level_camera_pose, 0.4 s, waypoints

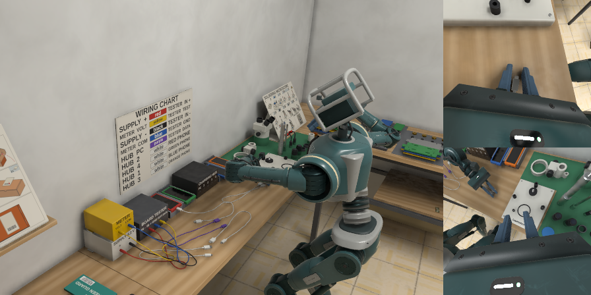R 491 828 2045, -67 74 -5, -7 1 100, 26. L 269 1071 1888, 51 75 42, 64 -1 -77, 21. Base. Camera 1087, 2 43 90, 100 -4 0
R623707761433574495493501600026 L567768722551575542564499423021 B500500500

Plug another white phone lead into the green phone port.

L563768718551575542564499423021
